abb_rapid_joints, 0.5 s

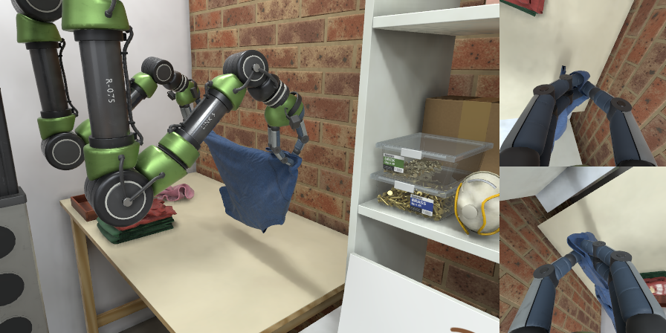R joints 6 -7 141 -8 -81 -163, 463 -267 372, 26 5 -96, -90 39 -22, 0, tips 0 -5 146, 12 5 147, -12 5 147. L joints -5 -5 137 -12 -71 -164, 513 208 385, 38 0 -92, 90 21 37, 0, tips 0 5 146, 12 -6 147, -12 -4 147. Torso joints 798. Base. Camera -145 -862 587, 61 75 -27, 77 -63 0
T_ROB_R: MoveAbsJ [5.8,-7.2,141.1,-7.5,-80.9,-162.8], vmax, fine, tool0;
T_ROB_R: g_MoveTo 0.0;
T_ROB_R: Set_thumb [0.0,-5.2,146.0];
T_ROB_R: Set_index [11.5,5.5,147.2];
T_ROB_R: Set_middle [-11.5,4.9,147.2];
T_ROB_L: MoveAbsJ [-4.5,-5.0,137.0,-12.2,-71.0,-164.4], vmax, fine, tool0;
T_ROB_L: g_MoveTo 0.0;
T_ROB_L: Set_thumb [0.0,5.1,146.1];
T_ROB_L: Set_index [11.5,-6.0,147.2];
T_ROB_L: Set_middle [-11.5,-4.2,147.1];
Set_torso [797.6];
Set_base [0.0,0.0,0.0];

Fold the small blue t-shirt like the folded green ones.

T_ROB_R: g_MoveTo 0.6;
T_ROB_R: Set_thumb [0.0,27.9,123.2];
T_ROB_R: Set_index [11.5,-20.2,131.8];
T_ROB_R: Set_middle [-11.5,-21.5,131.7];
T_ROB_L: Set_thumb [0.0,-28.1,123.1];
T_ROB_L: Set_index [11.5,19.6,132.1];
T_ROB_L: Set_middle [-11.5,21.8,131.7];
Set_base [0.2,0.4,0.0];
